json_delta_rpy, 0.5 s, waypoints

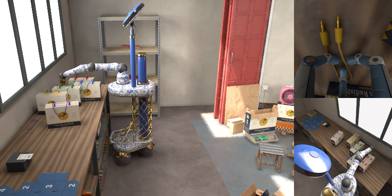R 711 144 4, 6 18 -98, -92 40 2, 20, tips 0 -18 133, 15 9 133, -15 9 132. Base. Camera -55 2855 1039, -5 -93 -36, -100 6 -1

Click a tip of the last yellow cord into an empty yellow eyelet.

{"arm": {"position": {"x": 0.1, "y": 0.1, "z": -2.3}, "grip": 0.08, "thumb": {"thumb_x": 0.0, "thumb_y": 5.0, "thumb_z": 0.0}, "index": {"index_x": -4.3, "index_y": -3.1, "index_z": -0.5}, "middle": {"middle_x": 4.0, "middle_y": -3.0, "middle_z": 0.0}}, "base": {"forward": 0.1, "left": 0.0, "turn_left": 0.0}}
